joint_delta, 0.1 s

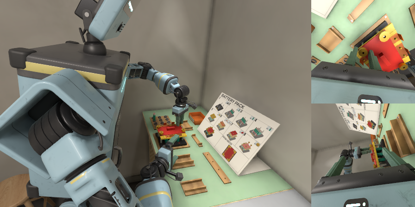R joints 50 32 -99 115 -68 -41 14, 328 62 128, 61 79 0, 1 -1 -100, 110. L joints 86 63 -94 109 -103 75 3, 406 336 100, 0 0 -100, -71 -70 0, 32. Torso joints 501. Base. Camera 183 -563 633, 7 91 -40, 100 -8 0

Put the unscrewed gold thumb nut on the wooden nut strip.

L503500496500501499225500 B500500500
